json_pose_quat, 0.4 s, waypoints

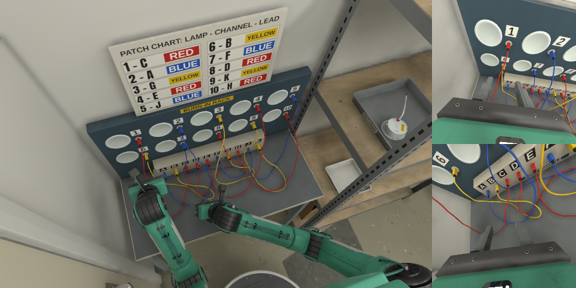R 557 155 913, 64 33 -70, 1 -91 -42, 51. L 645 309 1104, 79 1 -62, 1 -100 -1, 50. Base. Camera 211 210 2031, 45 -16 -88, -32 -95 1
{"right": {"position": [0.557, 0.155, 0.913], "rotation": [0.204, -0.919, 0.069, -0.330], "gripper": 0.051}, "left": {"position": [0.645, 0.309, 1.104], "rotation": [0.005, -0.899, -0.004, -0.437], "gripper": 0.050}, "base": [0.000, 0.000, 0.000]}

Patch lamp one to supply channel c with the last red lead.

{"done": true}
